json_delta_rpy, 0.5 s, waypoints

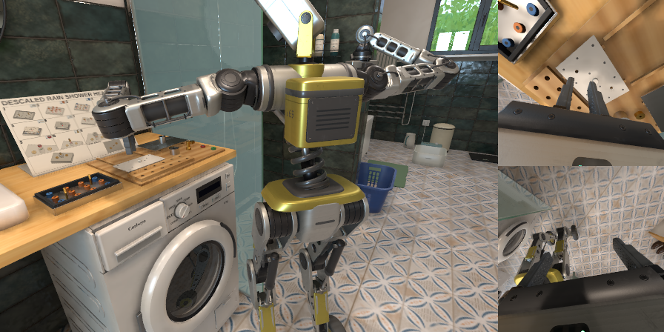R 241 -329 1130, 0 0 -100, 0 -100 0, 110. L 297 549 969, 0 0 -100, 98 -20 0, 26. Base. Camera -689 356 1257, 90 -23 -37, -25 -97 -2

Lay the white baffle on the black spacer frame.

{"right": {"position": {"x": -0.3, "y": 0.1, "z": 0.1}}, "left": {"position": {"x": 33.3, "y": -15.7, "z": -16.0}, "rotation": {"roll": -0.1, "pitch": -0.2, "yaw": -17.6}}}
